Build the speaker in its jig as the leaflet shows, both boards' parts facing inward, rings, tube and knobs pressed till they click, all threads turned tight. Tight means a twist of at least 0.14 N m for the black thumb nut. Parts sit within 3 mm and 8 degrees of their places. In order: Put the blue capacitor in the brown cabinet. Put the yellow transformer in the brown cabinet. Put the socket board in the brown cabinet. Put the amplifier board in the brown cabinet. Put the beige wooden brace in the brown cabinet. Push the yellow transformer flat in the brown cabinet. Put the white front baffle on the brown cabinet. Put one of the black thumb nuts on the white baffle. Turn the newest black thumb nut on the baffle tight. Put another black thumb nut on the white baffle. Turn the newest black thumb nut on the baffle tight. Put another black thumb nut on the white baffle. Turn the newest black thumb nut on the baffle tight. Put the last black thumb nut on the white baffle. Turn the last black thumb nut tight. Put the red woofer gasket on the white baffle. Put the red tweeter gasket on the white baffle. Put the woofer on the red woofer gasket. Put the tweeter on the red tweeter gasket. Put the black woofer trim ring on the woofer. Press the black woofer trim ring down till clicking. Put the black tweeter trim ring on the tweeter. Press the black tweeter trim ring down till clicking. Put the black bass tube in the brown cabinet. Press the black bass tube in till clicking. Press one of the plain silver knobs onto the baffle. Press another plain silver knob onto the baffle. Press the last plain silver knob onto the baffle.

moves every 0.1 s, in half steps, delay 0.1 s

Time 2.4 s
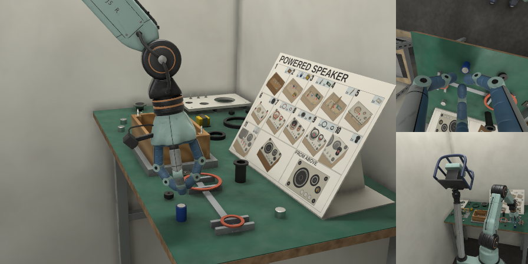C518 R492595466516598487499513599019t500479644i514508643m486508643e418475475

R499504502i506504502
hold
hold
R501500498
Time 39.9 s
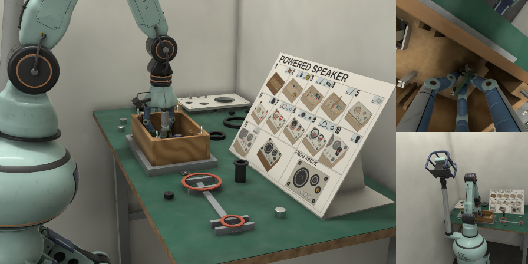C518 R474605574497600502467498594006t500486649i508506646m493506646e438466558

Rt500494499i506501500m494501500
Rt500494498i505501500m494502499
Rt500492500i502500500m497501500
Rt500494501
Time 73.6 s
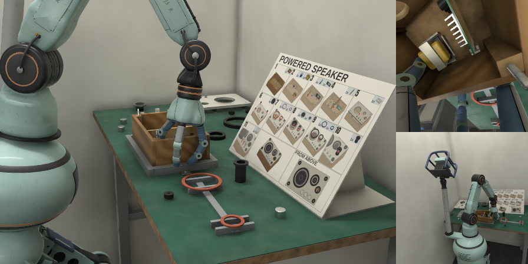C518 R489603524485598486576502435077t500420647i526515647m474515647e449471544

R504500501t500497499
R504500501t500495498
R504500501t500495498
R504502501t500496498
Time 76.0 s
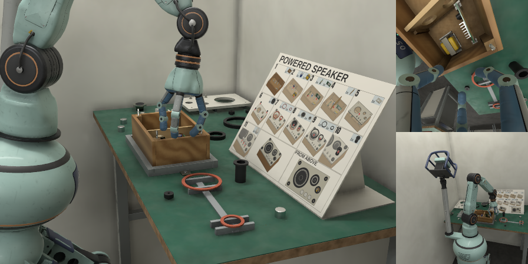C518 R488582527486598486575501434063t500455647i532519647m468519647e433463546

R494480609501512498500t500504499i493496498m507496498
R499488626501514496500i499499500m501499500
R505494628502516494500t500508499i494497499m506497499
R511496628504518495500t500503500i504502501m496502501
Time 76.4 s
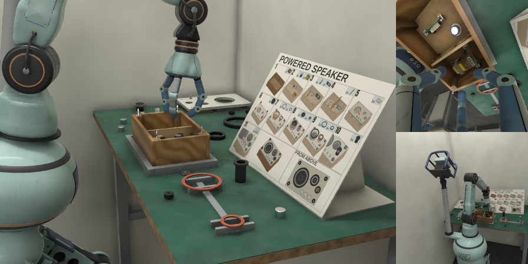C518 R488579553488598487568498427055t500460646i529517646m471517646e429462551

R513498628504518495500t500503501
R515500627504520495500
R518502626504520495500t500501500
R521502624504520495500m499501500
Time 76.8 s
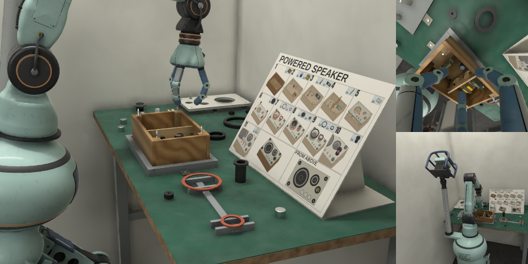C518 R492578580490599489557497418058t500462647i532518647m468518647e434464558

R523502623506520496500
R525504624506522494500
R526506622504522493500
R527506624504520495500
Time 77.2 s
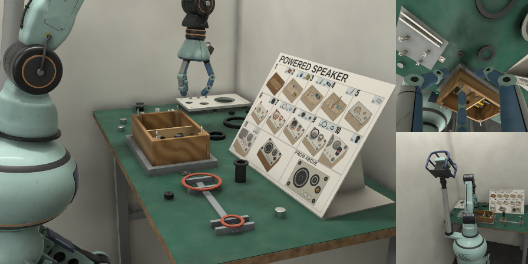C518 R497579607493600493543496410058t500463646i532518647m468519647e442470568

R527508623504520495500
R529510623504520495500
R529510623506520494500
R529514623506520494500
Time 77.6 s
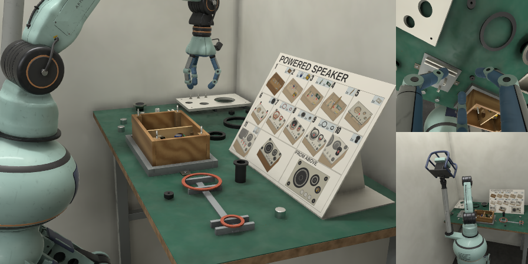C518 R502580630495600495531496405059t500463646i532518647m468519647e447478578

R531518624504518495500
R531528624504516495500
R529536623506516496500
R525552605505516497500
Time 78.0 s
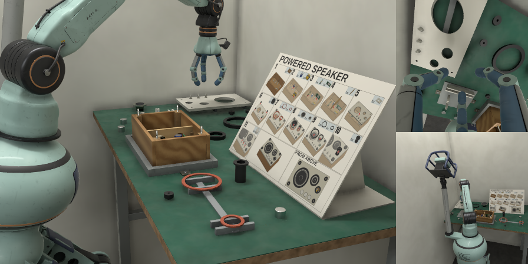C518 R510585660498600498516498401059t500463646i532518647m468519647e455499598

R520568582503512497500
R511564550503508497500
R506546521
R503524505503502499500
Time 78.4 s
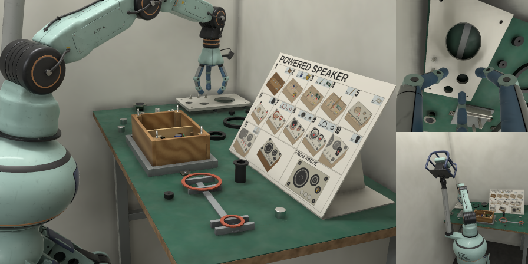C518 R512597672499600499510499400059t500463646i532518647m468519647e458516607

R502510501
hold
hold
hold
B503501500
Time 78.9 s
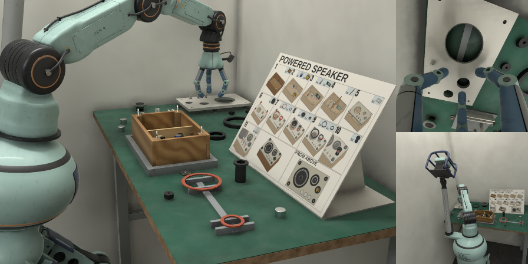C518 R512598672499600500509500400059t500463646i532518647m468519647e458516607

B511502500
B518504500
B518504500
hold
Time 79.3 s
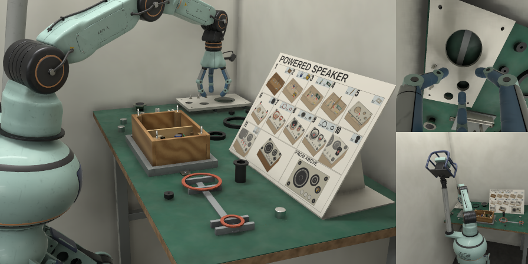C518 R517598675500600500509500400059t500463646i532518647m468519647e463516610

hold
hold
hold
hold
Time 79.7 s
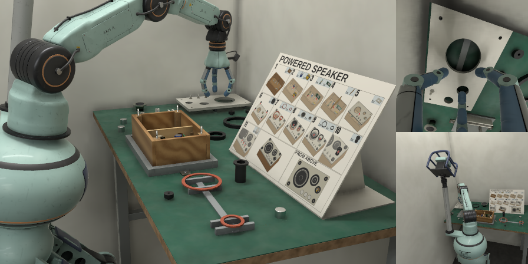C518 R518598675500600500509500400059t500463646i532518647m468519647e464516610

hold
hold
Rt500506501i496498501m492505501
Rt500504502
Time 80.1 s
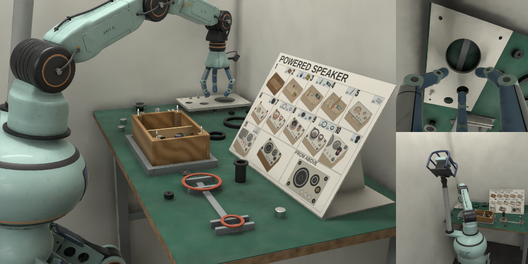C518 R518598675500600500509500400059t500463646i532518647m468519647e464516611

Rt500505502m491505501
Rt500507501i496498501m492504500
Rt500508500i496497501m492504500
Rt500509499i495497500m493504499
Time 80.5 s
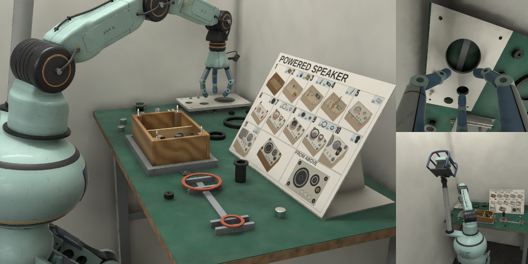C518 R518598675500600500509500400059t500469648i528516648m458524648e464516611

Rt500509498i494497499m494504499
Ri494496499
Rt500504499i494497499
Ri494497499
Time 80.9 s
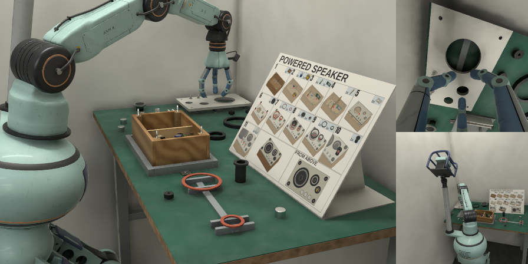C518 R518598675500600500509500400052t500480647i521512647m451529647e464516611

hold
hold
R506508502i499499500
R510518503501500498500
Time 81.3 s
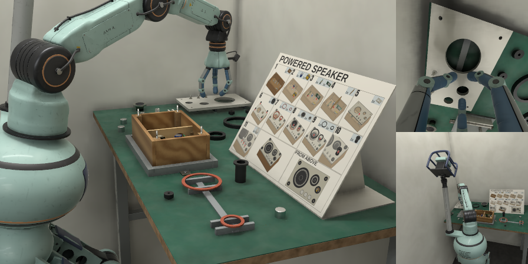C518 R518598675500600500509500400048t500481646i517510647m450529647e464517611

R510534503
R506546502
R504542501
R502526501
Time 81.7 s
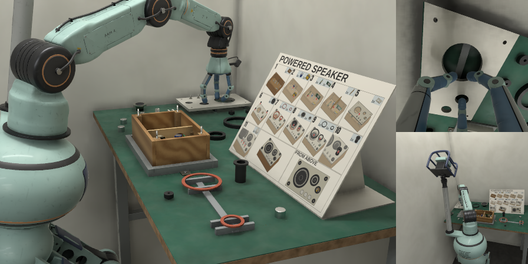C518 R520606676500600500509500400048t500481646i517510647m450529647e465522612

R498512499
R495504496
Ri500501500
Ri500502500
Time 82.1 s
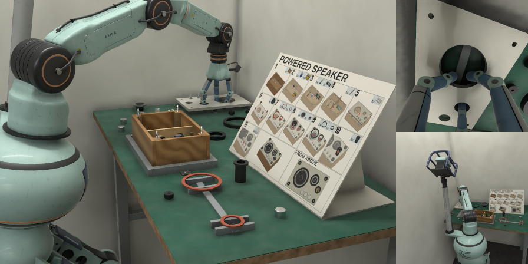C518 R519609675500600500510500400047t500481646i516509647m450529647e465522612

hold
Ri501503500
R500500500
Ri502502500
Ri502500500
Ri502499501
Rm509494500
Ri499499500m517490500
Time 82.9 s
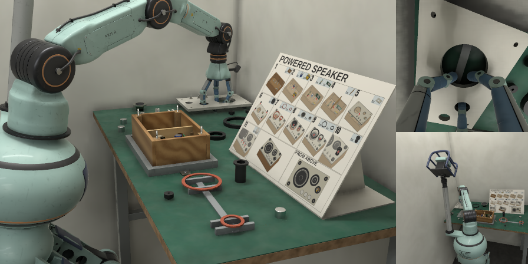C518 R519609675500600500509500400048t500481646i518510647m451528647e465521612

hold
Rm515491499
Ri498501500m517490498
Ri498503501m517490497
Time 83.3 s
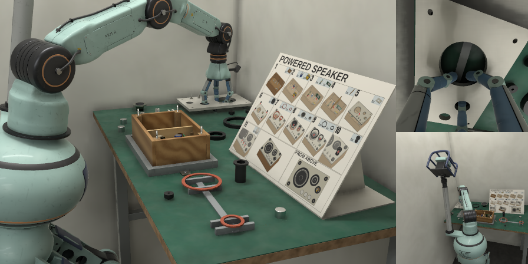C518 R519609675500600500509500400040t500481646i517507646m460523647e465521612

Rt500500501i498506501
Ri498509501
Ri498512501
Ri499514501
hold
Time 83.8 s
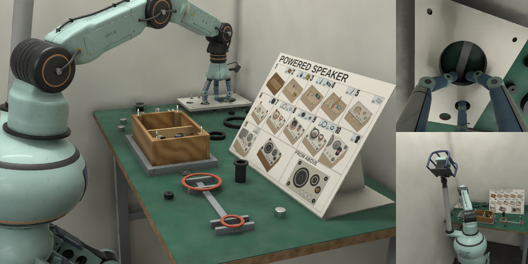C518 R519608676501600500510500400038t500482647i515509647m461523648e465521612

hold
R500500500500502500500
hold
hold
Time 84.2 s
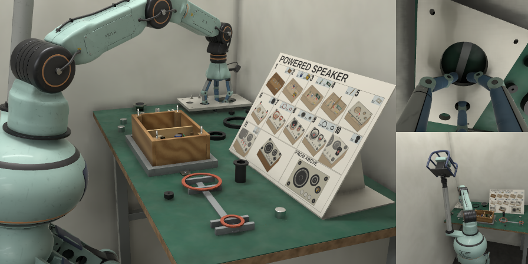C518 R519608676501600500509500400038t500483647i515511647m460524648e465521612

R500498500
R500484500500498500500
R499464497500494500500
R495430488500484500500
R493404475499472502500
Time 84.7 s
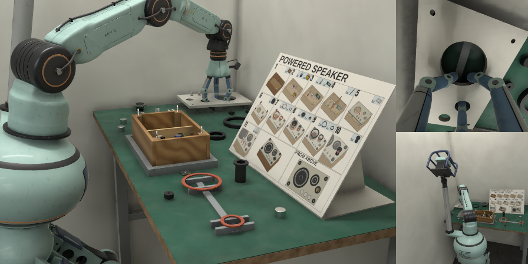C518 R519603675501600500513500401039t500482647i515512647m460523648e464516610

R487400449499464502500
R479418422500458500500
R475438403500454500500
R471456394497452501500
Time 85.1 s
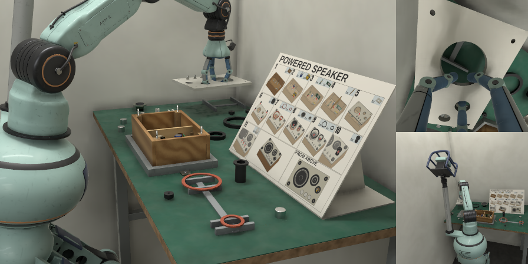C518 R516584662501600501540500408039t500482647i515512647m460523648e459493598

R472470392497450501500
R471478390497448501500
R471486388497448501500
R471490390497448501500
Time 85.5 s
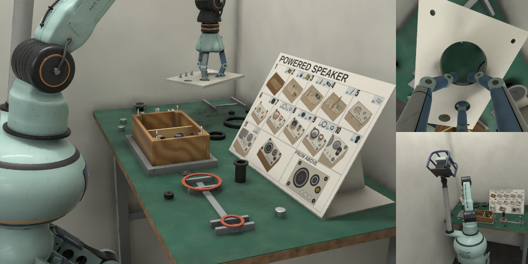C518 R510579642501600501568500427039t500482647i515512647m460523648e453480586

R471492390497448501500
R471494390497448501500
R471498388497450501500
R470500385497450501500
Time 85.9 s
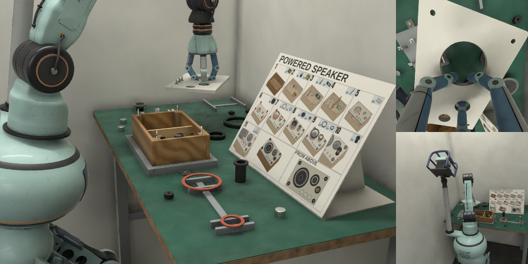C518 R503577615501600500593499463039t500482647i515512647m460523648e442467568

R470500385497452501500
R470504385497456501500
R473510390497462501500
R475514403497468501500
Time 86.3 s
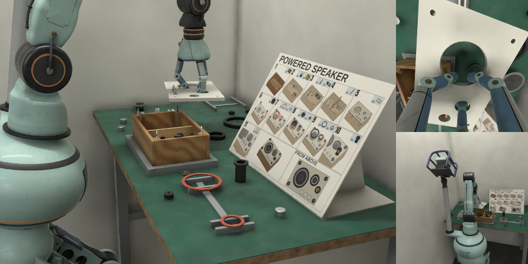C518 R496578590501600500600499496039t500482647i515512647m460523648e433462558

R483516436497478501500
R492516466497490501500
R498512487497496501500
hold
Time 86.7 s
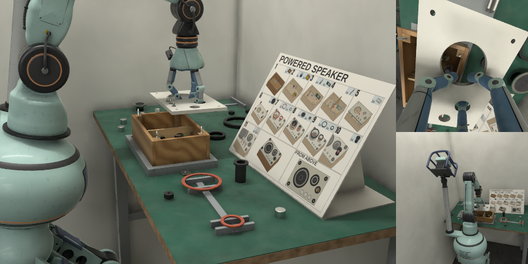C518 R493581578500600500599500510039t500482647i515512647m460523648e432461556

hold
R500500500
hold
hold
hold
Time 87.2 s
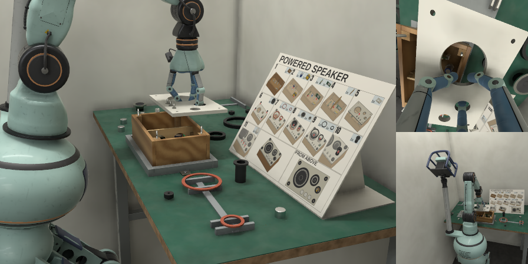C518 R493582578500600499599500511039t500482647i515512647m460523648e432461556

R488500484
R476502465503500499500
R458504440506500500500
R447508424506502500500
